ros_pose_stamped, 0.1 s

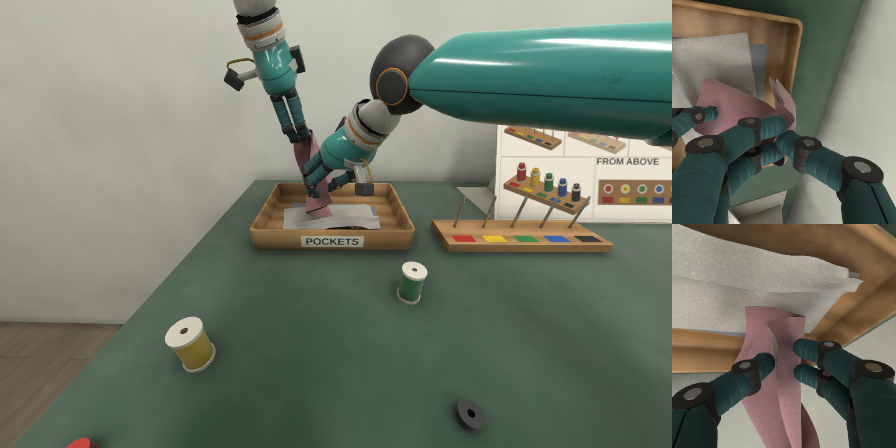R 605 52 87, 48 45 -75, -53 83 15, 14, tips 0 -16 145, 12 15 146, -12 16 147. L 660 97 177, 41 -18 -89, 91 13 39, 0, tips 0 3 141, 12 -7 145, -12 -6 144. Base. Head 3 32. Camera 198 5 258, 85 5 -53, 5 -100 0
right_pose: {position: {x: 0.6047, y: 0.0523, z: 0.0873}, orientation: {x: -0.238, y: 0.905, z: 0.165, w: 0.310}}
right_gripper: {position: 0.0144}
right_thumb: {thumb_x: 0.0000, thumb_y: -0.0160, thumb_z: 0.1453}
right_index: {index_x: 0.0115, index_y: 0.0154, index_z: 0.1465}
right_middle: {middle_x: -0.0115, middle_y: 0.0155, middle_z: 0.1467}
left_pose: {position: {x: 0.6597, y: 0.0972, z: 0.1770}, orientation: {x: 0.655, y: 0.719, z: 0.071, w: 0.219}}
left_gripper: {position: 0.0000}
left_thumb: {thumb_x: 0.0000, thumb_y: 0.0027, thumb_z: 0.1411}
left_index: {index_x: 0.0115, index_y: -0.0067, index_z: 0.1448}
left_middle: {middle_x: -0.0115, middle_y: -0.0061, middle_z: 0.1443}
base: {forward: 0.0000, left: 0.0000, turn_left: 0.000}
head: {pan: 0.054, tilt: 0.560}

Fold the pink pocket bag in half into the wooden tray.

right_gripper: {position: 0.0059}
right_thumb: {thumb_x: 0.0000, thumb_y: -0.0111, thumb_z: 0.1453}
right_index: {index_x: 0.0115, index_y: 0.0104, index_z: 0.1465}
right_middle: {middle_x: -0.0115, middle_y: 0.0105, middle_z: 0.1467}
left_thumb: {thumb_x: 0.0000, thumb_y: -0.0116, thumb_z: 0.1329}
left_index: {index_x: 0.0115, index_y: 0.0083, index_z: 0.1375}
left_middle: {middle_x: -0.0115, middle_y: 0.0067, middle_z: 0.1381}
base: {forward: 0.0000, left: -0.0002, turn_left: 0.000}
